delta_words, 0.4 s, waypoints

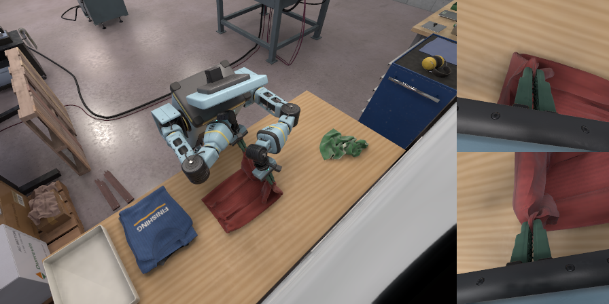R 55 972 755, 42 88 -23, -73 18 -66, 4. L 179 989 566, 39 91 -15, -72 20 -66, 4. Base. Camera 1207, -2 80 60, 100 3 0

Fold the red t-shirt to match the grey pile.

R left 18 down 26 near 17 tipaway 7 ccw 2 tipleft 5 close 1 L left 13 down 27 near 15 tipaway 0 close 2 B500500500
